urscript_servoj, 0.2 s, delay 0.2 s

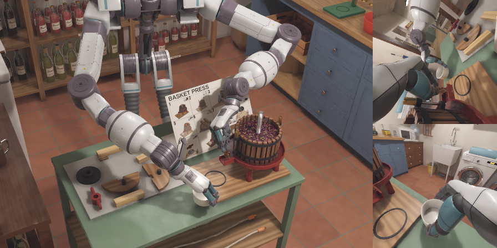R joints 87 20 -79 61 89 -42 6, 870 73 71, -21 33 -92, 84 54 0, 80, tips 22 7 153, 30 108 155, 6 107 154. L joints 79 60 -73 115 41 -40 1, 733 194 171, 50 14 -86, -50 85 -15, 0, tips 23 -50 153, 26 -67 154, 8 -56 79. Torso joints 496. Base. Camera 2112 -333 1449, -76 20 -62, 23 97 3
servoj([1.5194, 0.3430, -1.3789, 1.0672, 1.5549, -0.7346, 0.1012]) # right
rq_move(83) # right
set_thumb([0.022, 0.007, 0.153]) # right
set_index([0.030, 0.108, 0.155]) # right
set_middle([0.006, 0.107, 0.154]) # right
servoj([1.3850, 1.0386, -1.2790, 2.0064, 0.7119, -0.6942, 0.0213]) # left
rq_move(255) # left
set_thumb([0.023, -0.050, 0.153]) # left
set_index([0.026, -0.067, 0.154]) # left
set_middle([0.008, -0.056, 0.079]) # left
set_torso([0.496])
set_base([0.000, 0.000, 0.0000])

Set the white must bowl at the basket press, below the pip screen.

servoj([1.5192, 0.3431, -1.3783, 1.0664, 1.5560, -0.7350, 0.0996]) # right
rq_move(115) # right
set_thumb([0.023, 0.022, 0.153]) # right
set_index([0.030, 0.099, 0.155]) # right
set_middle([0.006, 0.102, 0.154]) # right
servoj([1.4223, 1.0587, -1.3201, 1.9815, 0.8561, -0.6185, -0.1240]) # left
set_thumb([0.026, -0.064, 0.148]) # left
set_index([0.028, -0.053, 0.149]) # left
set_middle([0.009, -0.055, 0.080]) # left
